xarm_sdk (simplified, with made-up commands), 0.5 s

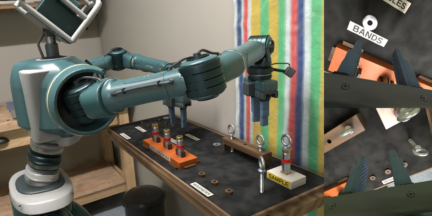R 512 -353 188, 0 0 -100, -26 -97 0, 34. L 466 38 94, 0 0 -100, 25 -97 0, 48. Base. Camera -151 -1025 484, 44 86 -25, 88 -48 -8
right.set_servo_cartesian([512.3, -352.5, 187.7, 179.9, 0.1, -15.1])
right.set_gripper_position(267)
left.set_servo_cartesian([465.8, 38.4, 93.8, 179.9, 0.0, 14.7])
left.set_gripper_position(372)
base.move(0.0, 0.0, 0.0)

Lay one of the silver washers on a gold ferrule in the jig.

right.set_servo_cartesian([512.4, -352.6, 187.6, 179.8, 0.1, -15.1])
left.set_servo_cartesian([481.6, 65.7, 45.6, 180.0, -0.1, 14.7])
base.move(-0.2, 0.2, 0.0)
